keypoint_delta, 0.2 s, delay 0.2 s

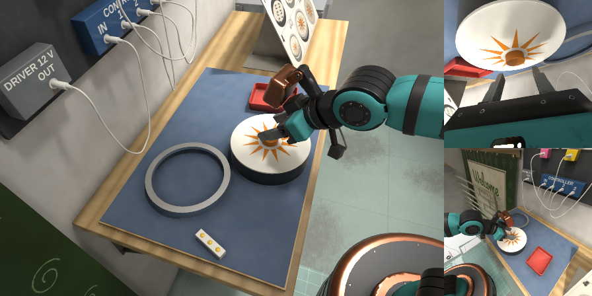R 78 471 467, -58 68 44, -60 0 -80, 58. Camera 580, -6 75 66, 100 7 0

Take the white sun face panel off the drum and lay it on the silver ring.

R500529500
